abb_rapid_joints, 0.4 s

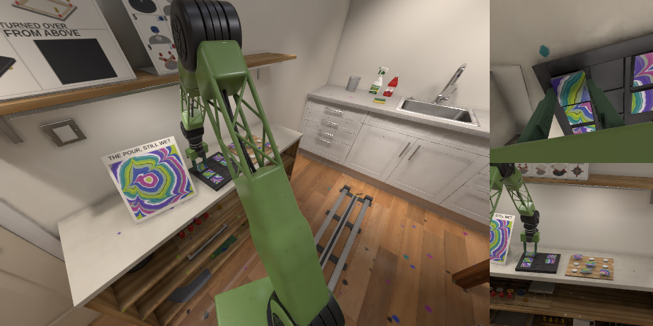R joints -16 35 109 0 36 -17, 770 206 880, 0 0 -100, 55 -84 0, 53. Torso joints 550. Base. Camera 22 170 1482, 74 -22 -63, -29 -96 0
MoveAbsJ [-16.1,35.0,109.4,0.1,35.8,-17.2], vmax, fine, tool0;
g_MoveTo 52.8;
Set_torso [549.7];
Set_base [0.0,0.0,0.0];

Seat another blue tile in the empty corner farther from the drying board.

MoveAbsJ [-16.2,35.5,109.8,0.1,34.9,-17.2], vmax, fine, tool0;
g_MoveTo 40.0;
Set_base [0.0,0.1,0.0];
